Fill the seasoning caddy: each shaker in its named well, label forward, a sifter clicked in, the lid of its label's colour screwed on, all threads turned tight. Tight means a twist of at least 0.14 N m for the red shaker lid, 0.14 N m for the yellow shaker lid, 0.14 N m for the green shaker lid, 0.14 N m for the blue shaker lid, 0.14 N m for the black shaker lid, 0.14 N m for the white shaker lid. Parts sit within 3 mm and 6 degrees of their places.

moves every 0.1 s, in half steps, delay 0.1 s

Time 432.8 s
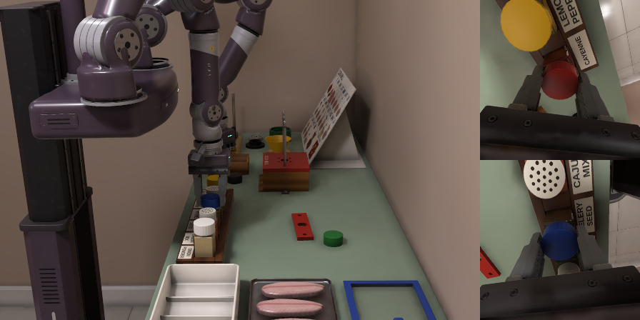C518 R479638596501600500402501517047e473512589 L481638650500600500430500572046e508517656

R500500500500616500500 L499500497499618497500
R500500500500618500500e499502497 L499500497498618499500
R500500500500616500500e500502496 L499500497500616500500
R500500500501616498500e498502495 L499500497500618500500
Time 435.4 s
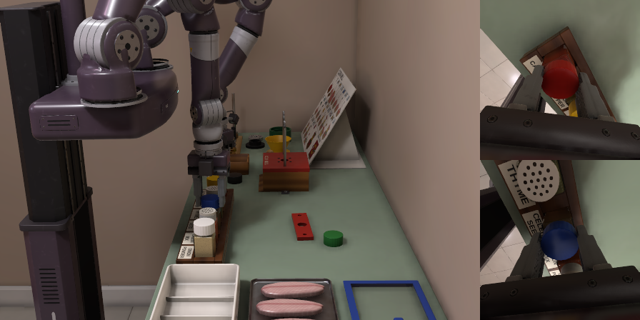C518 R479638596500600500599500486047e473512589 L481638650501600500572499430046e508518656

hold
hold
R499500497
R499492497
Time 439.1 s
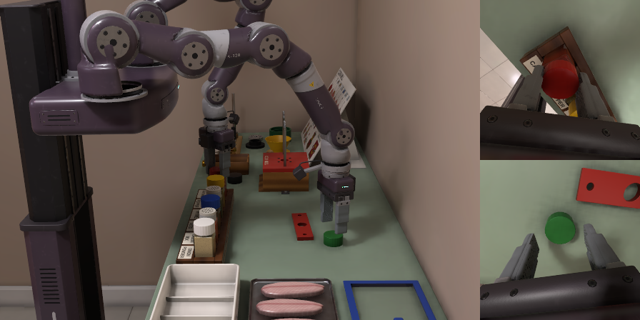C518 R553650584499600500468500595065e511539570 L481638650500600500571500430046e507517656

hold
hold
R498512499
R496528499
R496538499
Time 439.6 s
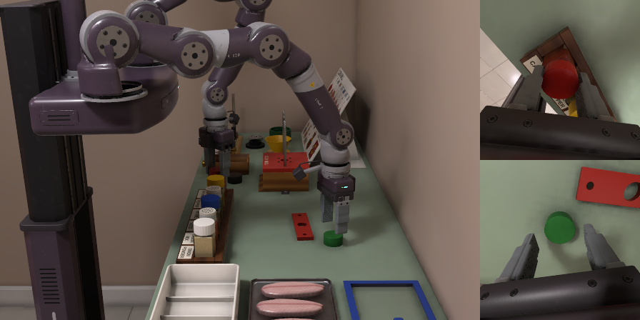C518 R553651584500600500468500595065e511540570 L481638650500600500571500430046e507517656

R498538499
R498530499
R496518499500500500476
hold
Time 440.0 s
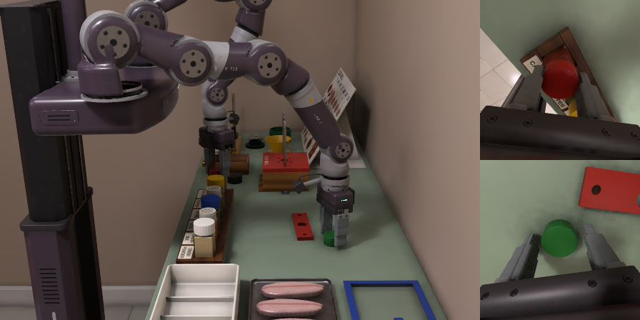C518 R553659584500600500468500595065e509549570 L481638650500600500571500430046e507517655

R498500499501500498500
hold
hold
R499500497500500500492
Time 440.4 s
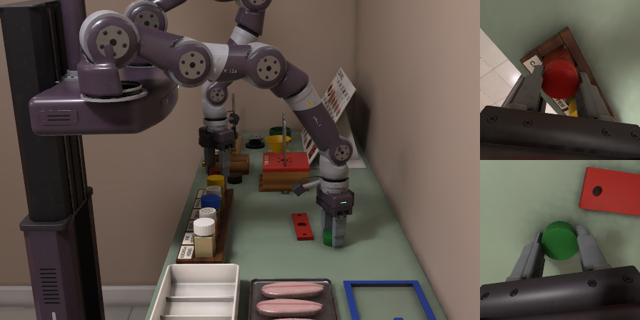C518 R552660585500600500468500595046e509550570 L481638650500600500571500430046e507517655

hold
hold
R498486499500500500490 L499500497500502500512
R498472499500498500500
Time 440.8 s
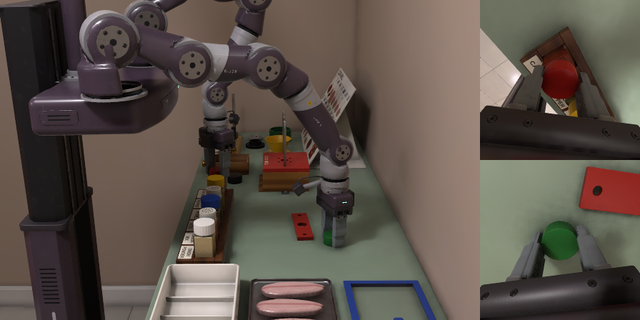C518 R552660584500600500468500595046e509550570 L481638650500600500571500430046e507517655

R491456501500490500500
R480450503500478500500
R463446511500458500500
R448446518500436500500 L496494499
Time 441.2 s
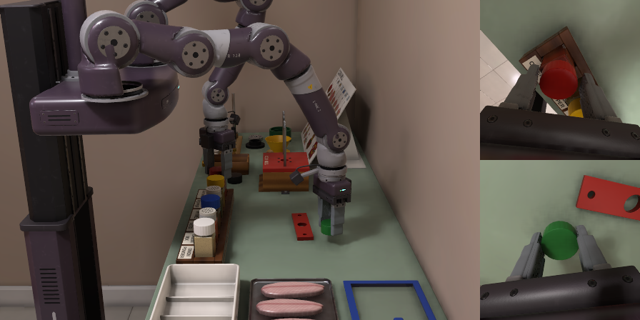C518 R550651585500600500458500591046e510540571 L481639650500600500571500429058e507517655

R431448522500414500500 L498476499
R421454525499400502500 L498458499
R416460527499394502500 L497452501500498500500
R414464528501392503500 L500458506500494500500
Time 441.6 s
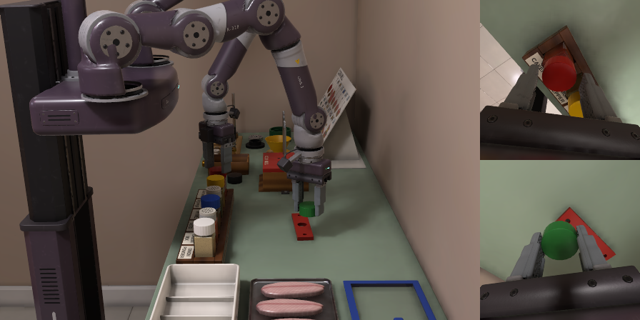C518 R536641590501600500412501548046e508523577 L481633650500600500571500429058e506513655

R414468528501392503500 L504476523500484500500
R414470528499392502500 L509494542500472500506
R413472530500390500500 L517512567500456500500
R413476530500390500500 L518526585500442500500
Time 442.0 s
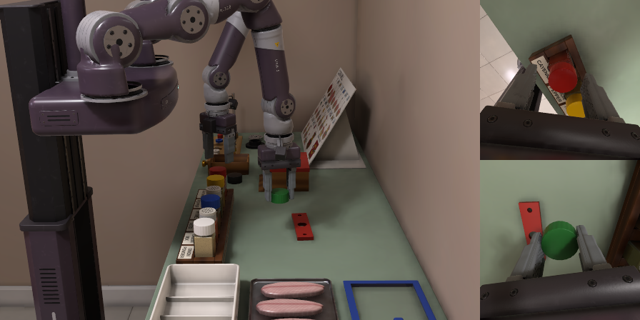C518 R519635596501600500404501473046e502512585 L483629656500600500581500441064e503506662

R415478529499392502500 L522536597500434500500
R416478527499392502500 L523542604502430501500
R416478527501392503500 L525546605502428501500
R415480524501392503500 L524548602503430499500
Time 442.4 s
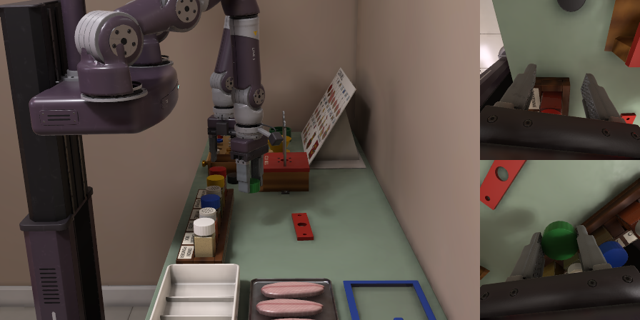C518 R501630603501600500451500413046e493505594 L487637677500600499599500485064e496510681

R413482524501392503500 L522548592503438499500
R413484524502394501500 L517544578502448501500
R422488518500406500500 L512538552502462501500
R435490513501422498500 L509530532503476499500
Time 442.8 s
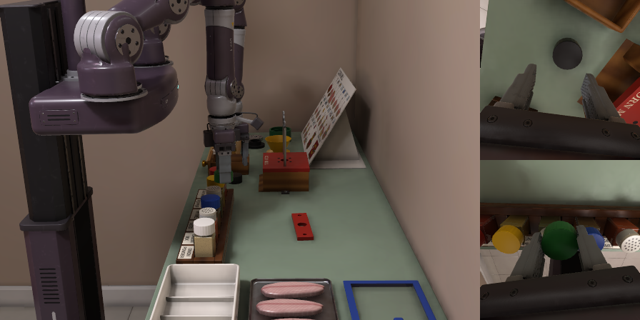C518 R485626610499600500525500403046e482500603 L491647696500600499596500526064e490519693

R453492505501446498500 L506516513
R470492501501466498500
R485494500500484500500 L499498497
L499498497500500500500
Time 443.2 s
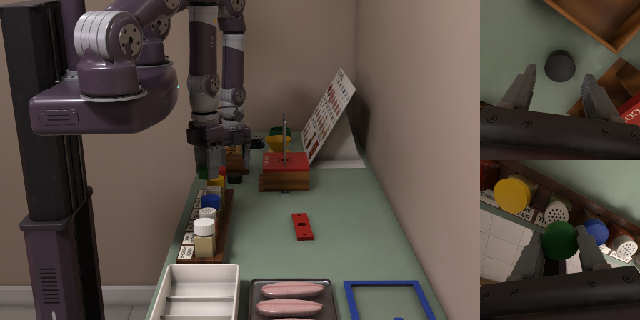C518 R476624611500600501557500418046e474498607 L492650699500600500594500533064e489524695

hold
R500500500500500500500
R500500500
R510508506
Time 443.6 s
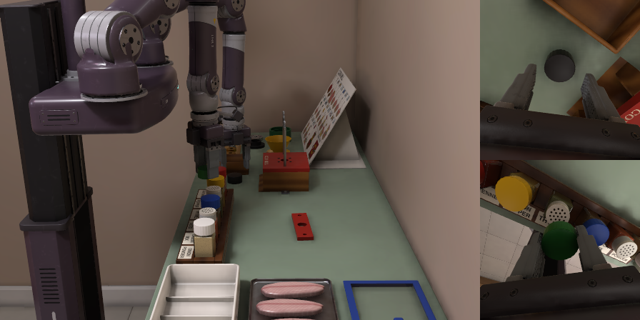C518 R476624612500600500558500418046e473498607 L492650699500600500594500533064e489524695

R518518514
R518528514
R510530508
R503526503 L498498499
